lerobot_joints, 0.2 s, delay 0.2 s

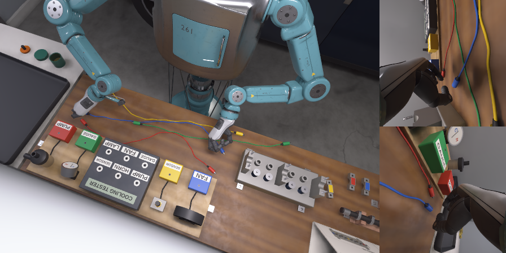R joints 60 51 -93 106 17 -98 73, 427 -386 47, -22 -59 -78, 94 -34 -1, 13, tips 17 27 106, 18 66 107, 6 44 74. L joints 15 44 -59 126 -20 -75 24, 386 214 38, 37 51 -77, -82 58 -1, 9, tips 17 -29 105, 18 -62 107, 6 -44 73. Torso joints 366. Base. Camera 716 159 927, -38 -11 -92, -35 94 4
{"right_j1.pos": 60.5, "right_j2.pos": 51.1, "right_j3.pos": -93.2, "right_j4.pos": 105.9, "right_j5.pos": 17.0, "right_j6.pos": -98.4, "right_j7.pos": 72.7, "right_grip.pos": 14, "right_thumb_x.pos": 17.5, "right_thumb_y.pos": 26.9, "right_thumb_z.pos": 105.8, "right_index_x.pos": 17.6, "right_index_y.pos": 66.2, "right_index_z.pos": 107.4, "right_middle_x.pos": 6.1, "right_middle_y.pos": 43.8, "right_middle_z.pos": 74.2, "left_j1.pos": 15.0, "left_j2.pos": 44.2, "left_j3.pos": -59.4, "left_j4.pos": 126.2, "left_j5.pos": -20.4, "left_j6.pos": -74.6, "left_j7.pos": 23.8, "left_grip.pos": 10, "left_thumb_x.pos": 17.3, "left_thumb_y.pos": -28.8, "left_thumb_z.pos": 104.8, "left_index_x.pos": 18.3, "left_index_y.pos": -62.4, "left_index_z.pos": 106.8, "left_middle_x.pos": 6.1, "left_middle_y.pos": -43.6, "left_middle_z.pos": 72.8, "t1.pos": 366.0, "forward.pos": 0.0, "left.pos": 0.0, "turn_left.pos": 0.0}

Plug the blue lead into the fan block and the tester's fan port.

{"right_j1.pos": 59.4, "right_j2.pos": 48.8, "right_j3.pos": -93.9, "right_j4.pos": 101.3, "right_j5.pos": 15.8, "right_j6.pos": -98.6, "right_j7.pos": 72.6, "right_grip.pos": 14, "right_thumb_x.pos": 17.6, "right_thumb_y.pos": 26.4, "right_thumb_z.pos": 106.0, "right_index_x.pos": 17.5, "right_index_y.pos": 66.6, "right_index_z.pos": 107.5, "right_middle_x.pos": 6.0, "right_middle_y.pos": 43.8, "right_middle_z.pos": 74.8, "left_j1.pos": 14.6, "left_j2.pos": 44.4, "left_j3.pos": -61.1, "left_j4.pos": 125.6, "left_j5.pos": -23.1, "left_j6.pos": -73.6, "left_j7.pos": 22.5, "left_grip.pos": 13, "left_thumb_x.pos": 17.1, "left_thumb_y.pos": -27.6, "left_thumb_z.pos": 106.3, "left_index_x.pos": 17.2, "left_index_y.pos": -65.8, "left_index_z.pos": 107.9, "left_middle_x.pos": 6.1, "left_middle_y.pos": -43.8, "left_middle_z.pos": 74.3, "t1.pos": 366.1, "forward.pos": -0.1, "left.pos": -0.1, "turn_left.pos": 0.0}
